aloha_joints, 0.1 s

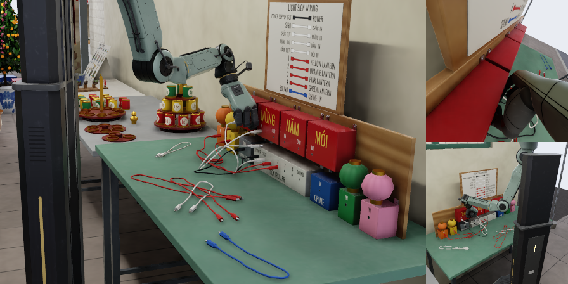R joints -54 14 83 -29 -101 121, 459 336 130, 14 24 -96, 38 -91 -18, 0, tips 22 43 127, 27 67 130, 8 54 75, -13 51 67. Torso joints 834. Base. Camera 313 -1598 546, 1 97 -23, 100 -1 2
[-0.937, 0.242, 1.455, -0.513, -1.763, 2.119, 0.00, 0.022, 0.043, 0.127, 0.027, 0.067, 0.130, 0.008, 0.054, 0.075, -0.013, 0.051, 0.067, 0.834, 0.000, 0.000, 0.000]

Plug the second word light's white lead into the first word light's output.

[-0.936, 0.245, 1.449, -0.513, -1.760, 2.119, 0.10, 0.022, 0.035, 0.128, 0.025, 0.078, 0.130, 0.008, 0.052, 0.088, -0.013, 0.048, 0.079, 0.834, 0.000, 0.000, 0.000]
